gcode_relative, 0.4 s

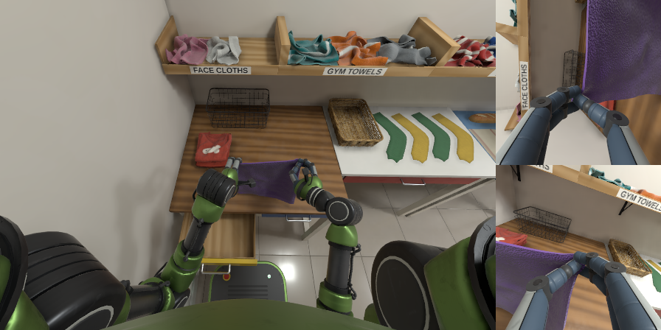R 475 -193 1063, 96 -1 -28, 9 -93 36, 0, tips 0 -4 145, 12 2 146, -12 5 147. L 478 41 1064, 90 -16 -41, -41 1 -91, 0, tips 0 1 144, 12 -5 148, -12 -4 145. Base. Head 0 57. Camera 101 0 1639, 54 0 -84, 0 -100 0

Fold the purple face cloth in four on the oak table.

T1 G91 G1 X1.2 Y0.2 Z1.2 A-10.6 B-2.7 C3.9 S0.0
T2 G91 G1 X-1.2 Y-0.6 Z1.6
